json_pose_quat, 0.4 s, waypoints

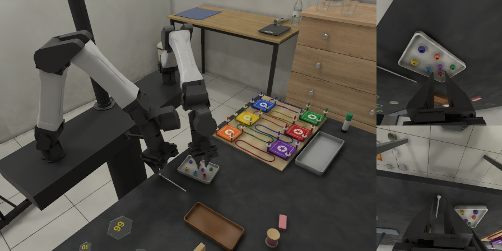R 335 -109 30, 31 -2 -95, 4 100 0, 24. L 452 -15 35, 29 -23 -93, 63 78 1, 24. Camera 825 -554 694, -49 63 -60, 81 59 -5
{"right": {"position": [0.335, -0.109, 0.030], "rotation": [0.155, 0.021, 0.988, -0.006], "gripper": 0.024}, "left": {"position": [0.452, -0.015, 0.035], "rotation": [0.179, 0.329, 0.925, -0.060], "gripper": 0.024}}

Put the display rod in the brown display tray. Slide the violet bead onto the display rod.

{"right": {"position": [0.335, -0.108, 0.013], "rotation": [0.156, 0.020, 0.988, -0.005]}, "left": {"position": [0.453, -0.011, 0.018], "rotation": [0.176, 0.325, 0.927, -0.060]}}
